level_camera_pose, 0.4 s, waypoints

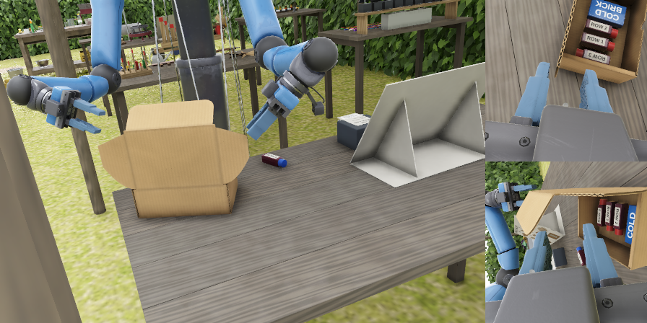R -394 281 1016, 87 37 -32, -42 90 -12, 36. L -7 323 949, -72 69 -3, -2 2 100, 36. Base. Camera 536, -4 39 92, 99 11 0
R401570504587537468458590488036 L498581487428569497498502600036 B500500500

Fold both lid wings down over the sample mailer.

R397574501582554482448557436036 L498580488428569497498502600036
